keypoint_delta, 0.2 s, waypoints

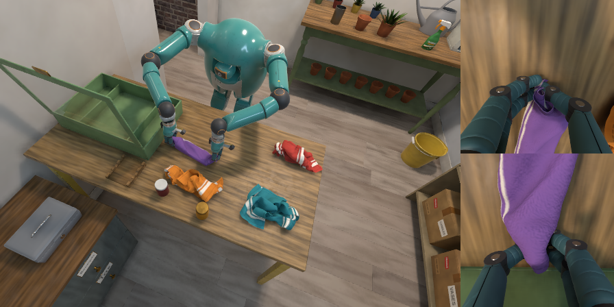R -209 1002 763, 1 100 0, -30 1 -95, 0, tips 0 -7 146, 12 6 148, -12 2 147. L 22 1001 682, 0 100 0, -32 0 -95, 0, tips 0 8 146, 12 -2 147, -12 -5 148. Base. Camera 1021, 8 81 58, 100 -9 0

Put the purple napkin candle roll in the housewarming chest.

R500500500500500500500500500t500523487i500480490m500482490 L500499500t500486494i500509496m500512495
